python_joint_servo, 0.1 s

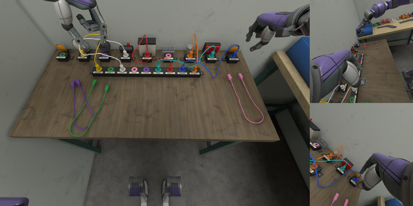R joints 108 76 -86 109 55 -47 36, 565 -347 177, 20 -8 -98, 97 13 19, 15, tips 15 26 124, 15 68 125, 6 44 74, -10 40 66. L joints 128 62 -92 105 124 -67 -21, 451 158 263, -23 -11 -97, -42 91 0, 15, tips 15 -26 124, 15 -68 125, 6 -43 74, -10 -40 66. Torso joints 420. Base. Head 0 62. Camera 155 0 482, 47 0 -88, 0 -100 0
right.servo_j([1.880, 1.334, -1.492, 1.895, 0.965, -0.824, 0.631])
right.gripper.move(0.015)
right.move_thumb(0.015, 0.026, 0.124)
right.move_index(0.015, 0.068, 0.125)
right.move_middle(0.006, 0.044, 0.074)
right.move_ring(-0.010, 0.040, 0.066)
left.servo_j([2.226, 1.080, -1.599, 1.826, 2.160, -1.168, -0.374])
left.gripper.move(0.015)
left.move_thumb(0.015, -0.026, 0.124)
left.move_index(0.015, -0.068, 0.125)
left.move_middle(0.006, -0.043, 0.074)
left.move_ring(-0.010, -0.040, 0.066)
torso.move(0.420)
base.move(0.000, 0.000, 0.000)
head.move(0.001, 1.080)

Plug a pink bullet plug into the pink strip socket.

right.servo_j([1.901, 1.339, -1.536, 1.936, 0.881, -0.878, 0.877])
left.move_middle(0.006, -0.044, 0.074)
left.move_ring(-0.010, -0.041, 0.066)
